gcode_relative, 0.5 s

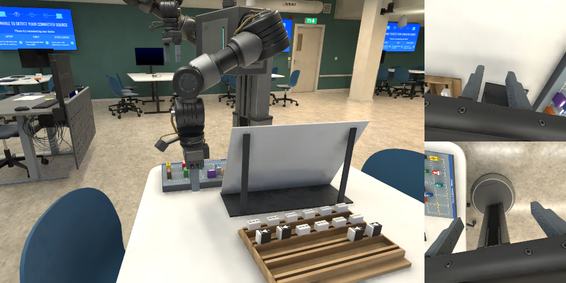R 300 -99 455, 0 0 -100, 0 -100 0, 110. L 507 483 128, -5 -1 -100, -36 -93 2, 36. Base. Camera 817 1072 479, -50 -80 -32, -85 53 0

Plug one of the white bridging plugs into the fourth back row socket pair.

T2 G91 G1 X-24.2 Y114.1 Z-7.7 A-0.9 B-0.6 C0.9 S36.3
